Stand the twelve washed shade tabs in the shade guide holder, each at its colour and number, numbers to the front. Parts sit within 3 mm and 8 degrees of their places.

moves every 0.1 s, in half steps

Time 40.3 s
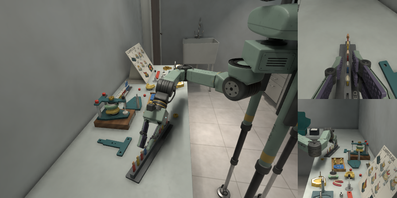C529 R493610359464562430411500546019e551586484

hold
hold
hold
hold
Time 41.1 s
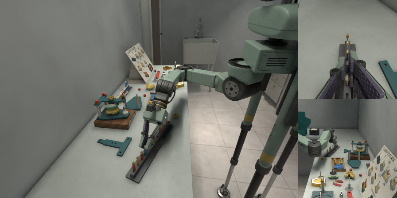C529 R493610359464562430411500546006e551586484

R500480500
R500456500
R500432500
R500408500500502500500
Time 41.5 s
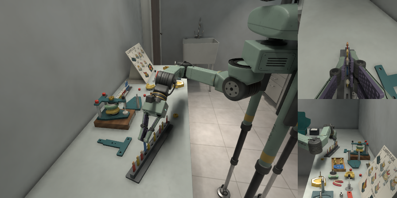C529 R493599359464562430411500546006e550581484

R498390504
R487382517500508500500
R476386533500516500500
R463406554500526500500
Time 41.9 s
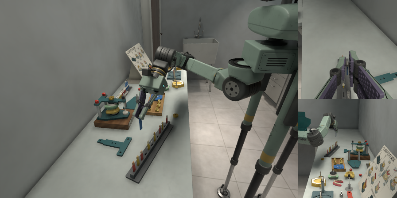C529 R489575364458562434416500554006e549567483

R451426575498536500500
R440456597498546500500
R431478614500556502500
R429492624502562502500
